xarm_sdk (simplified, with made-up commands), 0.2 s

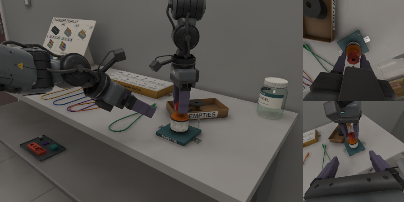R 304 -41 1085, 65 52 -56, 63 -78 0, 94. L 419 53 1049, 0 0 -100, 27 -96 0, 45. Base. Camera 382 -642 1337, -7 93 -37, 100 8 2
right.set_servo_cartesian([303.7, -40.9, 1085.3, 179.9, -56.2, 39.1])
right.set_gripper_position(849)
left.set_servo_cartesian([419.3, 53.0, 1049.1, -179.9, 0.0, 15.8])
left.set_gripper_position(404)
base.move(0.0, 0.0, 0.0)

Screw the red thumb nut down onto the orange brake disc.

right.set_servo_cartesian([303.7, -40.9, 1085.2, 179.9, -56.2, 39.1])
left.set_servo_cartesian([419.1, 52.9, 1049.2, -179.9, 0.0, 24.3])
